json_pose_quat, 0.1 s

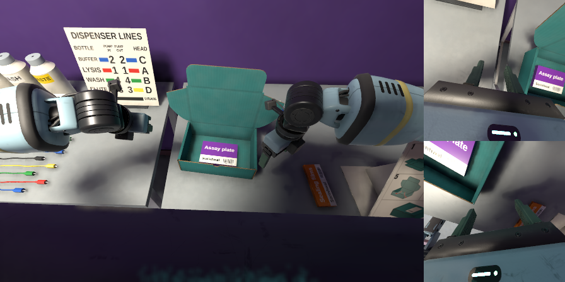R 421 -174 124, 0 0 -100, 61 -79 0, 86. L 488 236 154, 51 2 -86, -3 -100 -4, 45. Base. Head 2 56. Camera 148 3 591, 56 2 -83, 4 -100 0
{"right": {"position": [0.421, -0.174, 0.124], "rotation": [0.001, 0.946, 0.324, -0.002], "gripper": 0.086}, "left": {"position": [0.488, 0.236, 0.154], "rotation": [0.016, -0.964, 0.021, -0.265], "gripper": 0.045}, "base": [0.000, 0.000, 0.000], "head": [0.036, 0.972]}

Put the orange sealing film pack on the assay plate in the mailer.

{"right": {"position": [0.402, -0.222, 0.124], "rotation": [-0.001, 0.968, 0.249, -0.006]}, "left": {"position": [0.488, 0.236, 0.155]}}
